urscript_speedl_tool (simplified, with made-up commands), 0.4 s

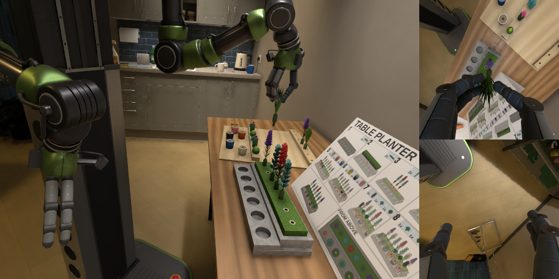R -281 334 344, -9 93 -35, 62 -22 -76, 126, tips 0 -75 146, 12 74 147, -12 74 147. L 228 152 709, -5 100 -3, 88 6 46, 15, tips 0 16 145, 12 -17 146, -12 -17 146. Base. Camera 453, 3 40 92, 100 -6 0

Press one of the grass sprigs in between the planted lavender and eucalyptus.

right: speedl(in_tool([0.000, 0.001, 0.001, 0.00, 0.00, 0.00]), a=5)
right: rq_move(0)
right: set_thumb([0.000, 0.000, 0.000])
right: set_index([0.000, 0.000, 0.000])
right: set_middle([0.000, 0.000, 0.000])
left: speedl(in_tool([-0.044, -0.015, 0.200, 0.02, 0.01, 0.06]), a=5)
left: rq_move(254)
left: set_thumb([0.000, 0.000, 0.000])
left: set_index([0.000, 0.000, 0.000])
left: set_middle([0.000, 0.000, 0.000])
set_base([0.000, 0.000, 0.000])
